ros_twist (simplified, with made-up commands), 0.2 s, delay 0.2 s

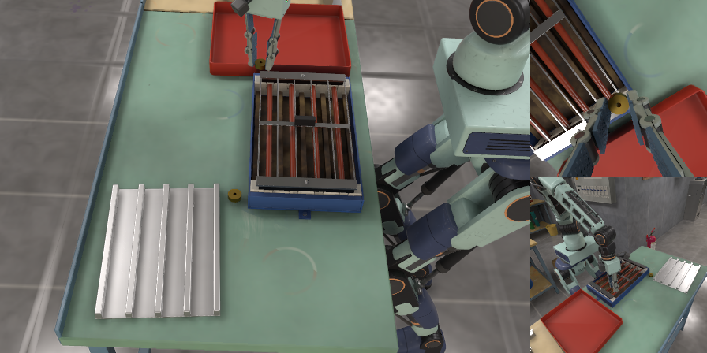R 473 -83 113, 0 1 -100, 95 -31 0, 25. Base. Camera 476 982 941, -2 -66 -75, -100 -2 4

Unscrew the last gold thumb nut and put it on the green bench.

twist: {linear: {x: 0.087, y: 0.020, z: -0.069}, angular: {x: 0.01, y: 0.02, z: -2.04}}
gripper: {position: 0.013}
cmd_vel: {linear: {x: 0.000, y: 0.000}, angular: {z: 0.00}}
